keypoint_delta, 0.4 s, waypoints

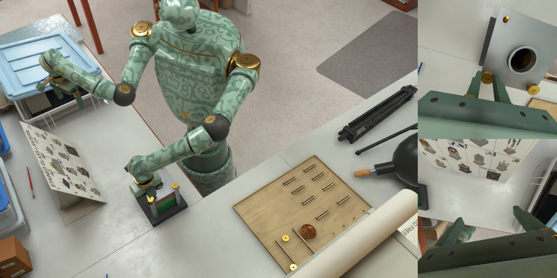R -611 1021 1064, 0 100 0, -87 0 50, 110. L -257 1184 681, 0 100 0, 80 0 61, 26. Base. Camera 2142, -2 77 64, 100 2 0

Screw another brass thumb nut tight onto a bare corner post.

R501500500 L500500500485499466518499531 B500500500
